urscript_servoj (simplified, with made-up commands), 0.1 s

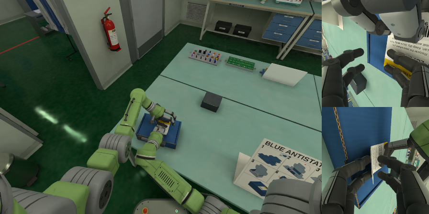R joints -50 -15 28 82 -24 -89 98, 495 4 931, 77 -23 -59, 56 -17 81, 11, tips 19 -15 147, 18 12 147, -18 11 146, -18 -14 148. L joints -9 28 20 39 83 -114 -60, 555 -54 937, -20 -69 -70, 20 67 -71, 44, tips 18 30 145, 18 -30 146, -18 -31 146, -18 27 145. Torso joints 817. Base. Head 0 52. Camera 108 0 1657, 62 0 -79, 0 -100 0
right: servoj([-0.8712, -0.2536, 0.4955, 1.4236, -0.4249, -1.5530, 1.7055])
right: rq_move(233)
right: set_thumb([0.019, -0.015, 0.147])
right: set_index([0.018, 0.012, 0.147])
right: set_middle([-0.018, 0.011, 0.146])
right: set_ring([-0.018, -0.014, 0.148])
left: servoj([-0.1499, 0.4867, 0.3406, 0.6853, 1.4415, -1.9834, -1.0538])
left: rq_move(166)
left: set_thumb([0.018, 0.030, 0.145])
left: set_index([0.018, -0.030, 0.146])
left: set_middle([-0.018, -0.031, 0.146])
left: set_ring([-0.018, 0.027, 0.145])
set_torso([0.817])
set_base([0.000, 0.000, 0.0000])
set_head([0.0013, 0.9017])

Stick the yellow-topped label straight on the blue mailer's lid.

right: servoj([-0.8705, -0.2533, 0.4952, 1.4231, -0.4245, -1.5529, 1.7045])
right: rq_move(204)
right: set_thumb([0.019, -0.023, 0.146])
right: set_index([0.018, 0.018, 0.147])
right: set_middle([-0.018, 0.018, 0.146])
right: set_ring([-0.018, -0.024, 0.146])
left: servoj([-0.1484, 0.4906, 0.3317, 0.6791, 1.4416, -1.9784, -1.0631])
left: rq_move(133)
left: set_thumb([0.018, 0.038, 0.146])
left: set_index([0.018, -0.038, 0.147])
left: set_middle([-0.018, -0.037, 0.147])
left: set_ring([-0.018, 0.038, 0.146])
set_base([0.000, 0.000, -0.0002])
set_head([0.0032, 0.9016])
